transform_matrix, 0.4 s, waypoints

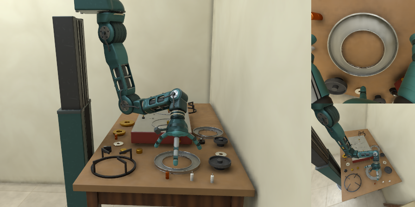R 358 -258 41, 0 0 -100, 17 99 0, 148, tips 0 -108 135, 95 55 137, -95 55 137. Base. Camera 229 -1298 527, 4 97 -24, 100 -4 -1
matrix: -0.985 0.170 0.000 0.358 0.170 0.985 0.003 -0.258 0.000 0.003 -1.000 0.041; gripper: 0.148; thumb: 0.000 -0.108 0.135; index: 0.095 0.055 0.137; middle: -0.095 0.055 0.137
base: 0.000 0.000 0.000

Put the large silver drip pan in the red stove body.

matrix: -0.985 0.170 0.001 0.358 0.170 0.985 0.003 -0.258 0.000 0.003 -1.000 0.031; index: 0.095 0.054 0.137; middle: -0.095 0.054 0.137
